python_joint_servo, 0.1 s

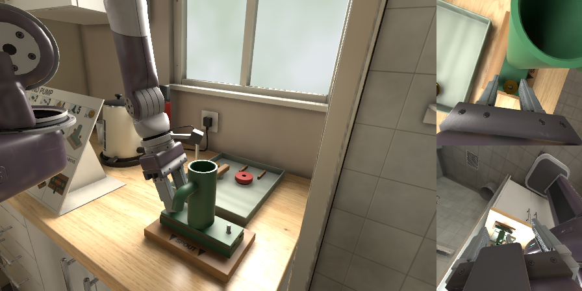R joints 4 7 -6 133 34 51 27, 342 -113 324, 3 43 -90, -80 -53 -28, 94. L joints 71 -15 86 102 -84 -17 -157, 197 383 74, 34 6 -94, 15 -99 -1, 43. Torso joints 860. Base. Camera 493 44 375, -47 81 -35, 85 52 6
right.servo_j([0.073, 0.121, -0.100, 2.320, 0.590, 0.895, 0.466])
right.gripper.move(0.094)
left.servo_j([1.240, -0.269, 1.495, 1.775, -1.461, -0.304, -2.747])
left.gripper.move(0.043)
torso.move(0.860)
base.move(0.000, 0.000, 0.000)

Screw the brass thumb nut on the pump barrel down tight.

right.servo_j([0.074, 0.122, -0.099, 2.320, 0.592, 0.894, 0.462])
left.servo_j([1.167, -0.343, 1.538, 1.832, -0.960, -0.276, -2.876])
